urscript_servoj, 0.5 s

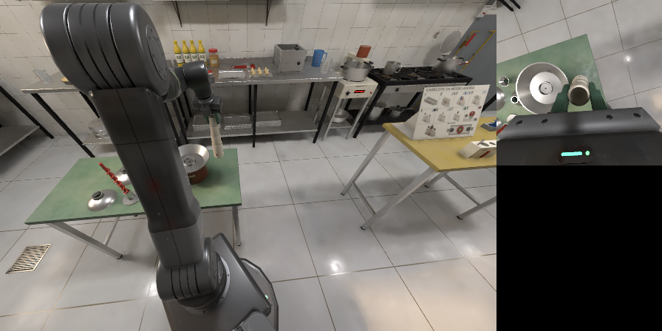R joints 27 28 77 -6 58 -161, 519 -335 1081, 22 -22 -95, -70 -71 0, 34. Torso joints 441. Base. Camera -105 -51 1484, 54 -42 -72, -61 -79 0
servoj([0.4785, 0.4845, 1.3404, -0.1093, 1.0139, -2.8023])
rq_move(177)
set_torso([0.441])
set_base([0.000, 0.000, 0.0000])

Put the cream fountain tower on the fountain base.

servoj([0.2761, 0.3867, 1.3630, -0.1116, 1.0861, -2.8006])
rq_move(207)
set_base([0.000, 0.000, -0.0005])
